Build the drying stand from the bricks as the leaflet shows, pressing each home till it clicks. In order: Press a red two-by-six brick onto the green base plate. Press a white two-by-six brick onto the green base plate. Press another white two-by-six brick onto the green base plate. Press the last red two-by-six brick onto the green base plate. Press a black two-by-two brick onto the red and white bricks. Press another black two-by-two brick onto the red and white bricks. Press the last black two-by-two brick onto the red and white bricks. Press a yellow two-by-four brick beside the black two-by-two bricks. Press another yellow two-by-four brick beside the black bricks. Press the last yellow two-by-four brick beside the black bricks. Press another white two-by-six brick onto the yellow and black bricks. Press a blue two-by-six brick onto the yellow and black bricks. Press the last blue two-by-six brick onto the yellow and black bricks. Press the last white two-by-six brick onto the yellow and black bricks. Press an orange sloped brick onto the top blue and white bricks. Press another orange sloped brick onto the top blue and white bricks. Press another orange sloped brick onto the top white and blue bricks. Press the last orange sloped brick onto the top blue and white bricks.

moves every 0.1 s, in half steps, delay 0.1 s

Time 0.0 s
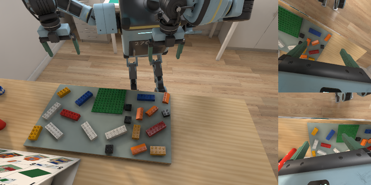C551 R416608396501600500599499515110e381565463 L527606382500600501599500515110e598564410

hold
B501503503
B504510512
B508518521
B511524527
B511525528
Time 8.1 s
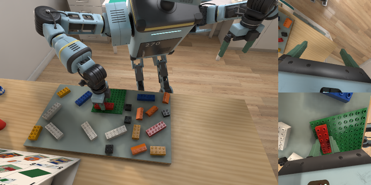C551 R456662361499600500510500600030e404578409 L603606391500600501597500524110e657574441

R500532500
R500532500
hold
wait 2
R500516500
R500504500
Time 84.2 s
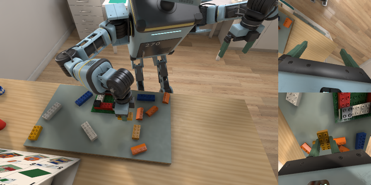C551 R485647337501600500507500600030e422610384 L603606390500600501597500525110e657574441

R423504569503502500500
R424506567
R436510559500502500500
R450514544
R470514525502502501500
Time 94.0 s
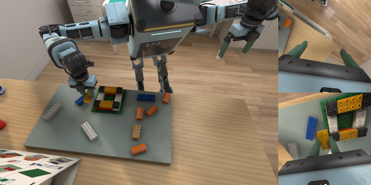C551 R440649367499600500600501492030e391604426 L603606390500600501597500525110e657574441

R534508524
R517510511
R506510502
hold
R500502500
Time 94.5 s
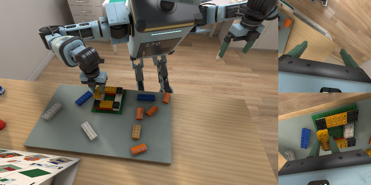C551 R448651374500600500600500490030e391605425 L603606390500600501597500525110e657574441

hold
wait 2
R498506499
R498512499
R500512500
R500508500
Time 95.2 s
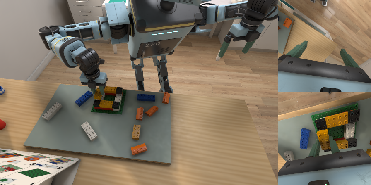C551 R448653373500600500600500490030e391605425 L603606390500600501597500525110e657574441

R500506500
R500504500
R500502500
hold
hold
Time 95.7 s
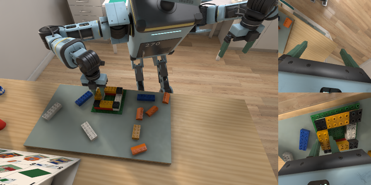C551 R448654373500600500600500490030e391605425 L603606390500600501597500525110e657574441

R500510500
R500520500
R500518500
R500512500
R500512500
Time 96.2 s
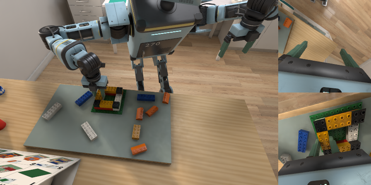C551 R448657373500600500600500490030e391605425 L603606390500600501597500525110e657574441

R500518500
R500526500
R500532500
R500528500
hold
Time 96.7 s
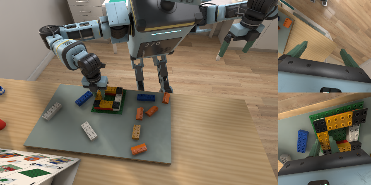C551 R448658373500600500600500490030e391605425 L603606391500600501597500525110e657574441

hold
R500516500
R500504500
R500502500
R500500500502500501511
hold
